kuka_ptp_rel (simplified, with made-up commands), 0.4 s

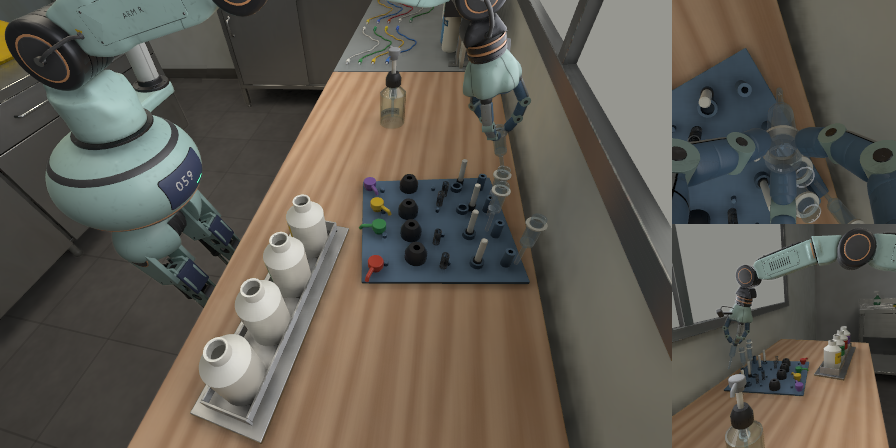R joints -8 67 33 -1 55 57, 784 112 186, 35 5 -94, 63 -75 20, 19, tips 0 -18 145, 15 8 145, -15 8 145. Torso joints 318. Base. Camera 642 -504 556, -23 64 -73, 97 23 -10

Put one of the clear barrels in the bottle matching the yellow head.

PTP_REL {A1 2.37, A2 -16.05, A3 25.27, A4 0.62, A5 -5.44, A6 -2.62}
GRIP(3.6)
